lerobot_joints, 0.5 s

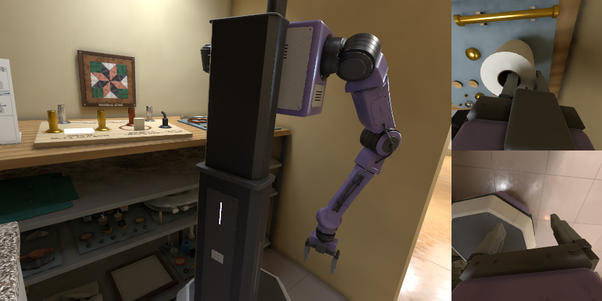R joints 39 22 40 63 -147 -25 118, 199 -242 420, 0 0 -100, 0 -100 0, 94. L joints 106 5 -44 39 70 -91 56, 646 441 969, 0 -1 -100, 87 -50 1, 35. Torso joints 761. Base. Camera -688 -356 1082, 80 54 -27, 58 -81 7
{"right_j1.pos": 38.6, "right_j2.pos": 22.4, "right_j3.pos": 39.5, "right_j4.pos": 62.6, "right_j5.pos": -147.1, "right_j6.pos": -25.3, "right_j7.pos": 117.8, "right_grip.pos": 100, "left_j1.pos": 105.8, "left_j2.pos": 4.5, "left_j3.pos": -44.2, "left_j4.pos": 39.3, "left_j5.pos": 69.9, "left_j6.pos": -91.2, "left_j7.pos": 56.0, "left_grip.pos": 37, "t1.pos": 760.9, "forward.pos": 0.0, "left.pos": 0.0, "turn_left.pos": 0.0}

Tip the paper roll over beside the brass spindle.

{"right_j1.pos": 38.5, "right_j2.pos": 22.5, "right_j3.pos": 39.6, "right_j4.pos": 62.6, "right_j5.pos": -147.3, "right_j6.pos": -25.3, "right_j7.pos": 117.9, "right_grip.pos": 100, "left_j1.pos": 110.5, "left_j2.pos": 2.1, "left_j3.pos": -44.1, "left_j4.pos": 49.2, "left_j5.pos": 71.3, "left_j6.pos": -83.3, "left_j7.pos": 48.3, "left_grip.pos": 35, "t1.pos": 761.0, "forward.pos": 0.0, "left.pos": 0.0, "turn_left.pos": 0.0}
